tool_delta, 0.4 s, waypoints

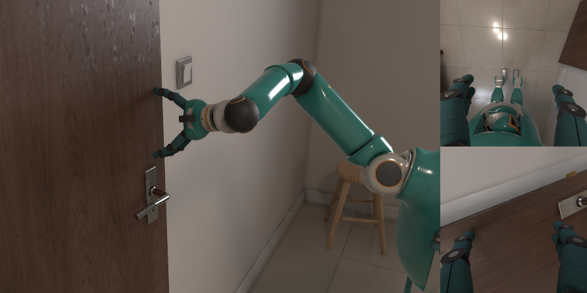R -135 371 1052, -78 28 56, 5 92 -40, 126, tips 0 -75 145, 12 74 147, -12 74 147. L 473 495 720, 0 100 0, -91 0 42, 126, tips 0 75 145, 12 -74 147, -12 -74 147. Camera 1573, 0 38 93, 100 -1 0

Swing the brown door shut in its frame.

R491481574521504496500t500499500i500500500m500500500 L500500500
